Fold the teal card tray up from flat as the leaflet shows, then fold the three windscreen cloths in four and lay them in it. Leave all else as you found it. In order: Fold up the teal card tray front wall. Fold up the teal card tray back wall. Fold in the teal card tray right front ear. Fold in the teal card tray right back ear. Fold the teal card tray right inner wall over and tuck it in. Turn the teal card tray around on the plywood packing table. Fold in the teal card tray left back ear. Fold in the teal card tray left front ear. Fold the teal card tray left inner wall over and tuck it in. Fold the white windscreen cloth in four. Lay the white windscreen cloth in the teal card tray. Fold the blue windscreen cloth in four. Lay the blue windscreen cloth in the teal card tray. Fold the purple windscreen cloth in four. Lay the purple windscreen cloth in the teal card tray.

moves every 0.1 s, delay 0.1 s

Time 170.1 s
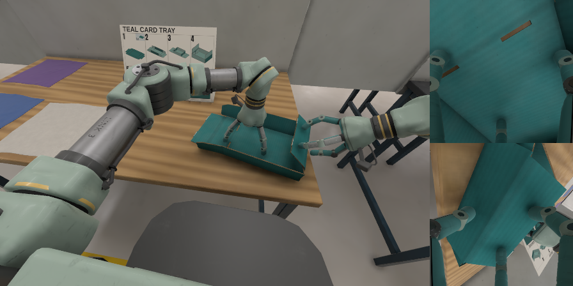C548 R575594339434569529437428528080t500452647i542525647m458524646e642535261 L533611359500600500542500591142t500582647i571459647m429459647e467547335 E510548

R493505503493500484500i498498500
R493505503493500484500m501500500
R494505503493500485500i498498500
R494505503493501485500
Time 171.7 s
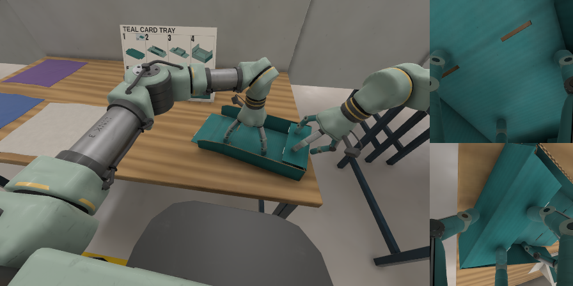C548 R573597340467593515415464538072t500459647i541523646m461523646e631521276 L534611359500600500542500591142t500583646i571459647m429459647e468547335 E510548

R499509499495500490500m504498500
R499508499
Ri496497500m504497500
hold
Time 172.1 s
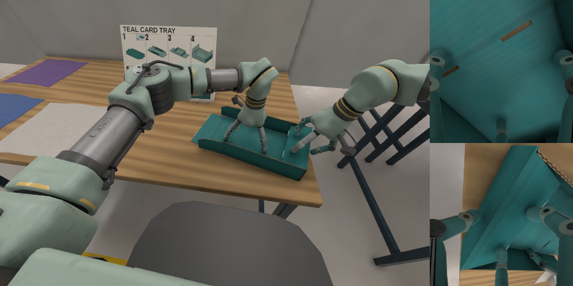C548 R570603338475596513413472540071t500460647i539524646m462523646e623523277 L530615358500600500543500590142t500583646i571459647m429459647e465551334 E510548

Lt500497502
Ri496497501
R500504498499500500500
R500503498500500502500
R502502498502500505500t500503500i497497500 Lt500497501m507502503
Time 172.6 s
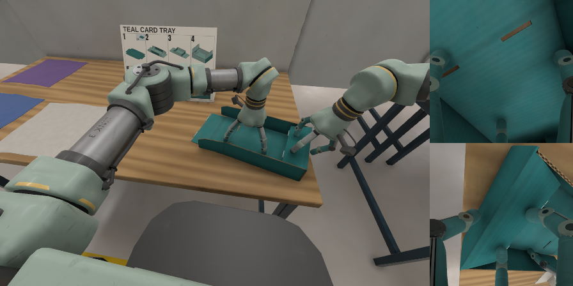C548 R570602338475596513413472540069t500460647i538524647m463522647e623523277 L531615358500600500543500590142t500582647i571459647m429459647e464551334 E510548

R502500497503500507500t500509498i490492498m510493498
R503499497503500509500t500515496i482488495m518489495
R503498497503500509500t500497500i499497500m500499500 Li494505503
R502498497504500510500 Lm507502502
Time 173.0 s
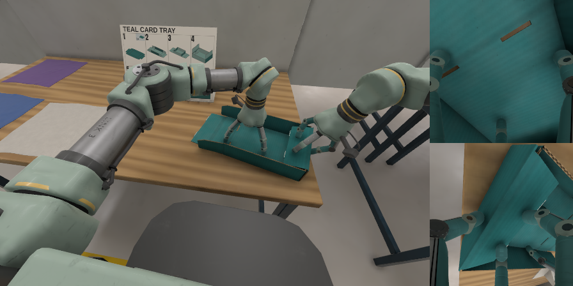C548 R571602338468593516415464539047t500468645i527517644m474516644e627526272 L530615358500600500543500590142t500582647i571459647m429459647e464551334 E510548

R503497497504500510500t500490502i509503503m489505503
R503497497504500510500t500496501i508502502m492504502
R504497497504500510500t500499500m498501500
R504498497504500509500t500501500i505500501m501500500
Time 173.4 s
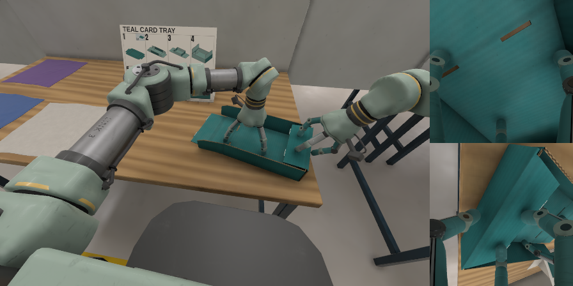C548 R575597339458589519419454536066t500459647i534521647m464521647e636527270 L534611359500600500542500591142t500582647i571459647m429459646e468547335 E510548

R502499497503500507500 Lt500498500i494505502
R501499498
hold
Ri502498500 Lt500498501
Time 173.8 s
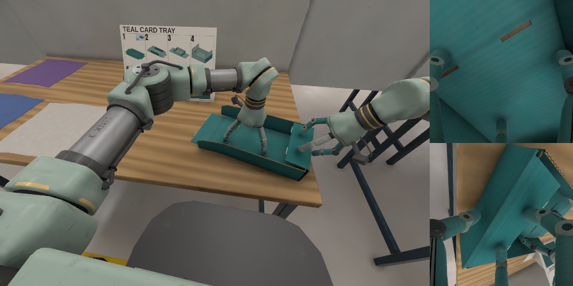C548 R576597339452585522423447535066t500460647i536522647m465521647e638530267 L534611359500600500542500591142t500582646i571459646m429459646e467547335 E510548

Li493505503
Ri501498500 Lm507503503
Rt500504500i497497500m504498500 Lt500497502
R498502500499499497500t500505499i494496499m505497499
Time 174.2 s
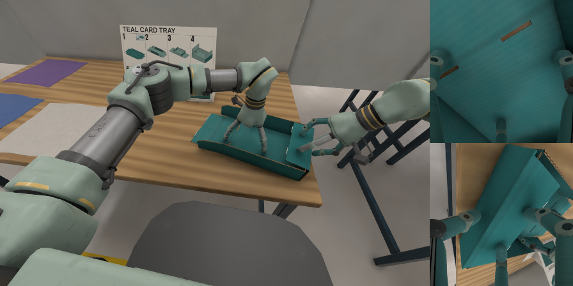C548 R576597339452585522423447535065t500461647i536521647m465520647e639530267 L534611359500600500542500591142t500582646i571459646m429459647e467547335 E510548

R498503501497499493500t500514497i482489495m517490495 Lt500496502i493505504
R497505501496500490500t500523492i469482487m529483487
R497506502495500489500t500522492i471483487m527484487 Lt500497501
R497507501495500488500t500491502i510504503m488506504
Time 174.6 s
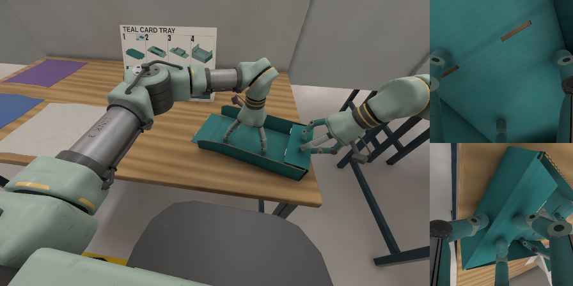C548 R575598339458589519419454536017t500479642i511509639m490508638e636527270 L534611359500600500542500591142t500582647i571459647m429459647e468547335 E510548

R497506501495500489500t500482505i524511509m474513510
R497506501496500491500t500479506i531514511m467516512
Rt500493501i525509505m475511505
Rt500501500i517504502m484505502
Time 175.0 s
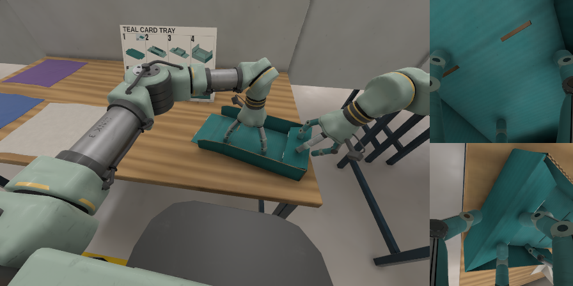C548 R575599339466593516415463538068t500460648i535523648m463522648e633524274 L534611359500600500542500591142t500582647i571459647m429459647e468547335 E510548

Rt500504499m492502500 Lt500498501
Ri504498501m498499500
Ri500496500m503497499
Ri497494500m506496499 Lt500498500i493505502
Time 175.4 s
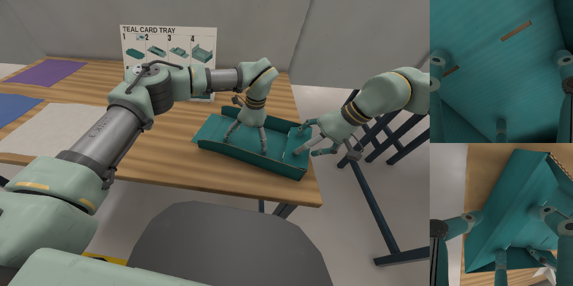C548 R575599339467593515415464538075t500464647i543525648m456524648e632524275 L534611359500600500542500591142t500582647i571459647m429459647e468547335 E510548

Ri495493499m508495499
Ri492492499m509494499
Ri491491498m510494499
Ri490492498m509494498
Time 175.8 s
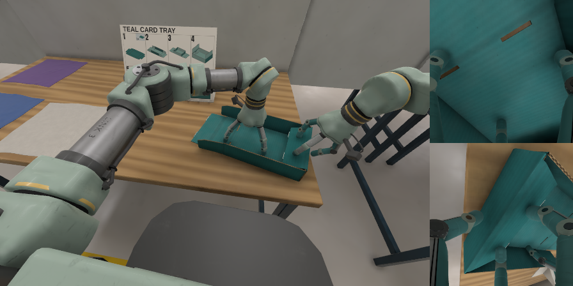C548 R572603337467593516415464539066t500464647i539521648m463521647e628527272 L530615358500600500543500590142t500583646i571459646m429459647e464551334 E510548

R500501499499500499500t500503500i495496498m505497499
R500503499498500496500t500505500i490495499m506497499
R499504500496500493500t500505500i495498500 Li494505504
R499505500495500490500m504497500 Lt500497502
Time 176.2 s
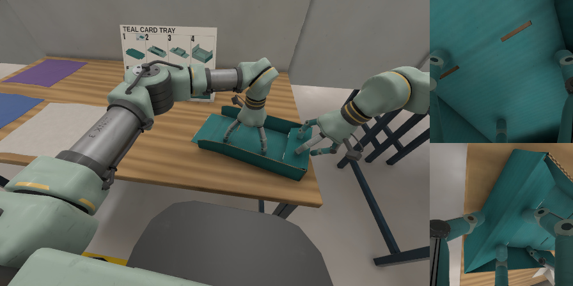C548 R572603337469594515415466539056t500468647i533520647m468520647e627526273 L530615358500600500543500590142t500583646i571459646m429459647e464551334 E510548

R499505500495500488500i496496500m504497500
R498506500494500488500i495496500e482493520
R499507500494500488500m504496500e482495520 Lt500497501
R499506500495500490500i495496500e487500516
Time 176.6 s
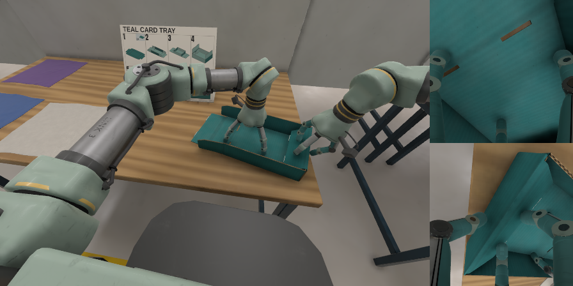C548 R575601339480597509411478539052t500469647i531519647m470519647e627520281 L534611359500600500542500591142t500582647i571459647m429459647e468547335 E510548

Rt500504499i495495498m505496498e491500511
Rt500510497i487491495m512492496
Rt500514495i482488492m518488493
Rt500496501i499497500m500498501 Li494504502
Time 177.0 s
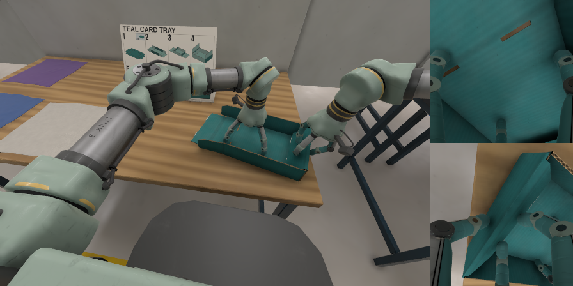C548 R571605337485599507410483541035t500477644i522515644m479515644e620523280 L531615358500600500543500590142t500582647i571459647m429459647e465551334 E510548

Rt500491503i505500503m494500503
Rt500490503i510502504m490502504
Rt500496501i509500503m491501502
hold
